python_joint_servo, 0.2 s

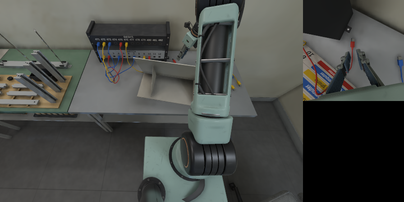R joints -2 48 -20 81 37 54 -77, 644 -40 836, 14 23 -96, 69 -72 -7, 23. Torso joints 287. Base. Camera -15 136 1405, 49 1 -87, 3 -100 0
arm.servo_j([-0.042, 0.830, -0.349, 1.409, 0.650, 0.938, -1.341])
arm.gripper.move(0.023)
torso.move(0.287)
base.move(0.000, 0.000, 0.000)

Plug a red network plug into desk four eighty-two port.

arm.servo_j([-0.156, 0.836, -0.416, 1.425, 0.647, 0.852, -1.108])
